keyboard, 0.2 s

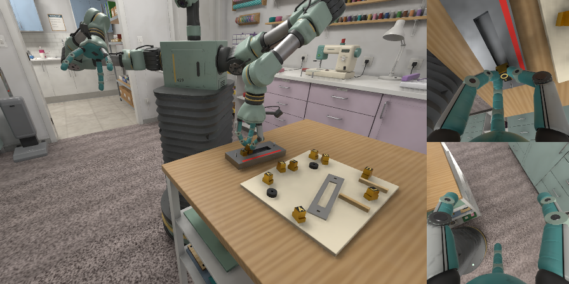R -430 96 767, 8 73 -68, -92 31 22, 142, tips 0 -82 147, 71 41 147, -71 41 147. L 118 322 664, -7 100 6, 55 9 -83, 9, tips 0 26 146, 5 -1 145, -5 -2 146. Base. Camera 1166, 0 43 90, 100 1 0

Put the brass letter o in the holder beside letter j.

L> f3 z11
